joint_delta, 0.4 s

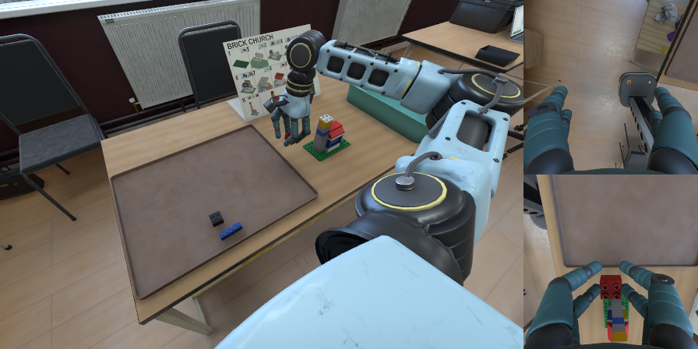R joints 59 93 -54 108 97 -91 28, 395 -436 163, 3 9 -100, 98 -20 2, 22, tips 19 -19 131, 19 19 132, -19 21 132, -19 -21 131. L joints 142 71 -116 108 -67 108 -54, 397 338 315, 0 0 -100, 0 -100 0, 112, tips 19 66 131, 19 -66 131, -19 -66 131, -19 66 131. Torso joints 662. Head -44 50. Camera 107 -54 558, 46 -45 -77, -70 -72 0

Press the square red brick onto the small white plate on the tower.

R508513535301490432283499t500500500i500500500m500482494r500518494 L500499500500500500500500
